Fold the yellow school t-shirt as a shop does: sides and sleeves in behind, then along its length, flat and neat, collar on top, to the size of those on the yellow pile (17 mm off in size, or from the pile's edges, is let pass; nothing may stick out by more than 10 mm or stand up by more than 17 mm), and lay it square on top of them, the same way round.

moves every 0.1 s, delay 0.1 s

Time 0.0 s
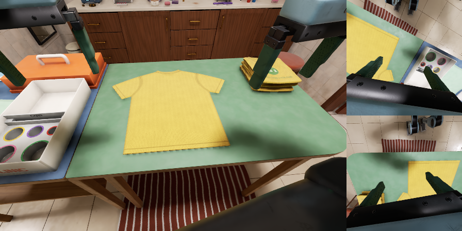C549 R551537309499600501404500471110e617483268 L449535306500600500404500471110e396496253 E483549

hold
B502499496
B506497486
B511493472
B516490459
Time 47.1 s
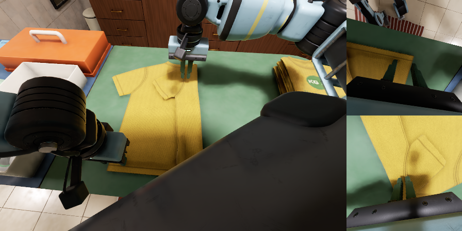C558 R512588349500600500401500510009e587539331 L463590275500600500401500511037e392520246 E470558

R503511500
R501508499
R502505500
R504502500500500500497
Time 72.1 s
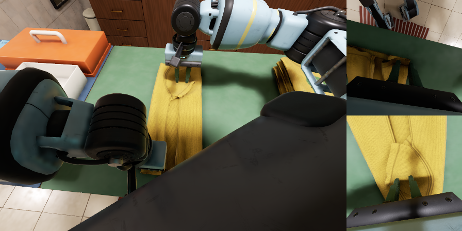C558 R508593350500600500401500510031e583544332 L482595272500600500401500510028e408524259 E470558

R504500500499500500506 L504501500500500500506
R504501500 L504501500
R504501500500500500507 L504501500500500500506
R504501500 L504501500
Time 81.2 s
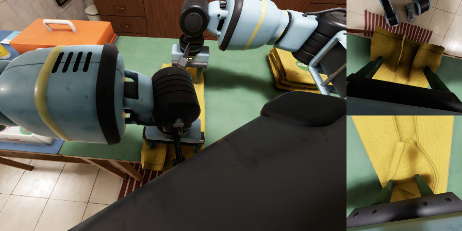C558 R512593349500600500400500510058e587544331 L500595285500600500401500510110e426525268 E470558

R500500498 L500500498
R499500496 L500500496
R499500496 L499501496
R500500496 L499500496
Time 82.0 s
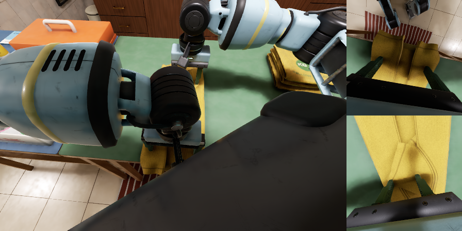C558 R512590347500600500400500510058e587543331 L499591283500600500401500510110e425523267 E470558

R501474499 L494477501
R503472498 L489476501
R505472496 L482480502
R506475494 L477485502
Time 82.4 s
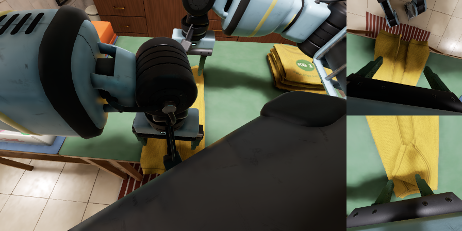C558 R513578346500600500400500510058e588539331 L495581284500600500401500510110e420518265 E470558

R506480493 L475490502
R505487493 L478495502
R503494496 L488498501
L496500500
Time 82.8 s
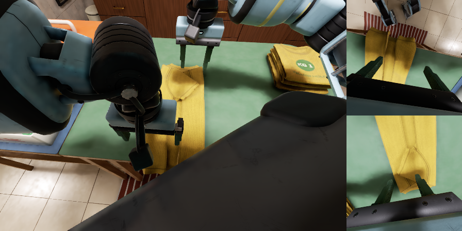C558 R516572344500600500400500510058e590536330 L486578285500600500401500510110e413517261 E470558

R500500500
L500500500
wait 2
B498502497
B493506488
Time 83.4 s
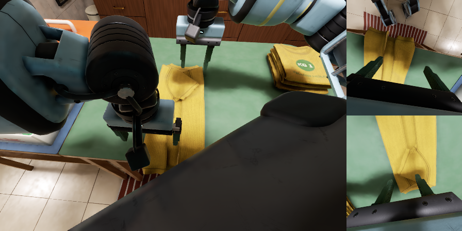C558 R515572344500600500400500510058e590536330 L486578285500600500401500510110e413517261 E470558

B486512476
B479518463
B473524452
B469529443
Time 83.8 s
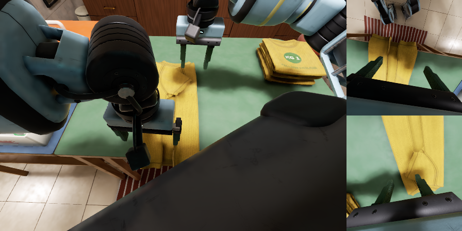C558 R515572344500600500400500510058e592536326 L486578285500600500401500510110e413517261 E470558

B465533436
B462536432
B461537429
B462537429
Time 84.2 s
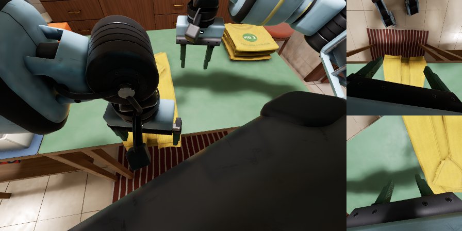C558 R515572344500600500400500510058e592536325 L486578285500600500401500510110e413517261 E470558

B463535431
B465533435
B468530442
B473525451
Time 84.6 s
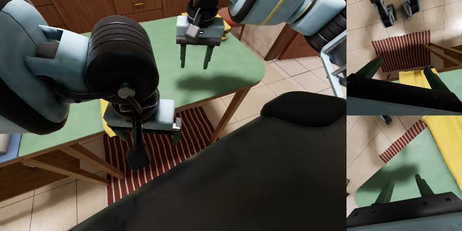C558 R515571344499600500400499510058e591536327 L486578285500600500401500510110e413517261 E470558

B479519462
B486513473
B492506486
hold
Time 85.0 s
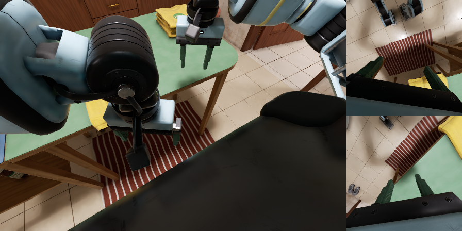C558 R515571344499600500400499510058e590536330 L486578285500600500401500510110e413517261 E470558

hold
hold
hold
hold
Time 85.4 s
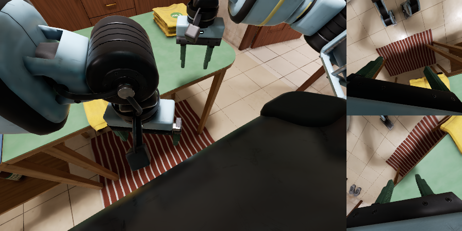C558 R515572344500600500400500510058e589536330 L486578285500600500401500510110e413517261 E470558

hold
hold
hold
hold
L502501499500499498500
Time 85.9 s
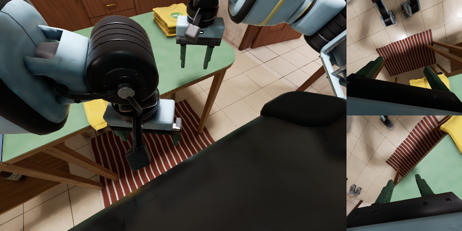C558 R515572344500600500400500510058e589536330 L486578285500600500401500510110e412517261 E470558

L505503499499498497500
L507504498499496495500e497502499
L510505497499495493500e498502499
L511505497498494492500e497504499
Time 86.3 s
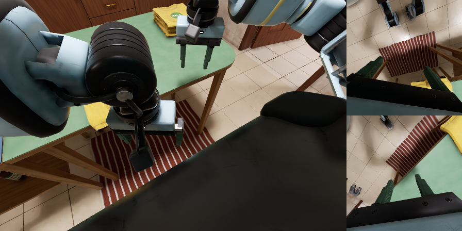C558 R515571344500600500400500510058e589536330 L489580284507600499400507505110e411518261 E470558

L514505496497493490500e495508499
L516505495496492488500e494507498
L518506495496490487500e493509498
L520505495495488486500e493510498
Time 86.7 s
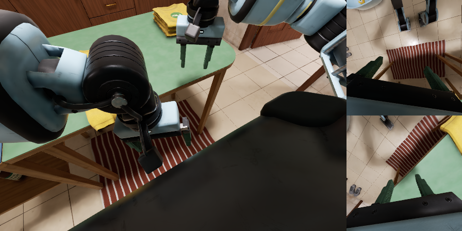C558 R515572344500600500400500510058e589536330 L496583282524597495403524491110e409522260 E470558

L521504494494488485500e492510497
L522502494492487483500e493511497
L523499495491485482500e491514496
L524497496490483481500e492513496
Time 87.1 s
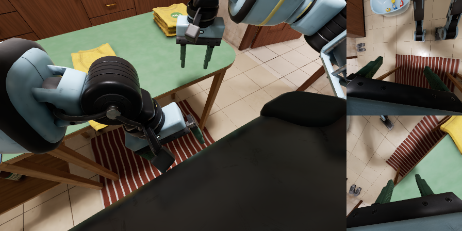C558 R515571344500600500400500510058e589536330 L506583279549587492416544468110e406527259 E470558

L524495497489482480500e491514495
L522492498487482479500e490516494
L520490500486481479500e491516494
L519488502484480478500e492517494
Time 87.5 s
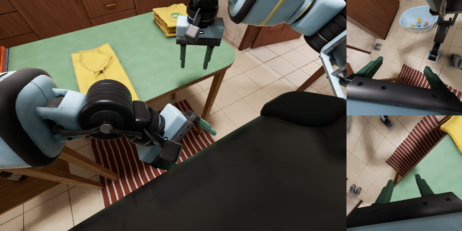C558 R515572344500600500400500510058e589536330 L516580278575566495446556437110e402533257 E470558

L516485505483480477500e491517493
L512483507482480477500e490517492
L508482510481479476500e490518491
L503481513480479475500e490519490
